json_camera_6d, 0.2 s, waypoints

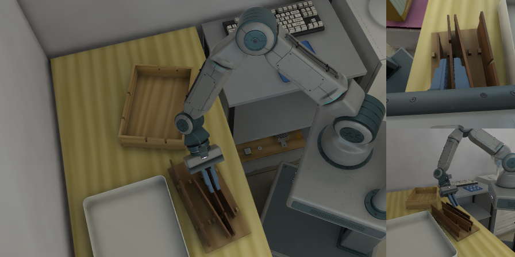R 64 180 1429, 34 91 24, -91 38 -16, 11. Camera 1451, -5 -48 -87
{"arm": {"position": [0.064, 0.180, 1.429], "rotation": [0.233, 0.169, -0.958, -0.912, 0.379, -0.155], "gripper": 0.011}}

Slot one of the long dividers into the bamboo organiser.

{"arm": {"position": [0.064, 0.181, 1.431], "rotation": [0.233, 0.170, -0.958, -0.913, 0.379, -0.155], "gripper": 0.011}}
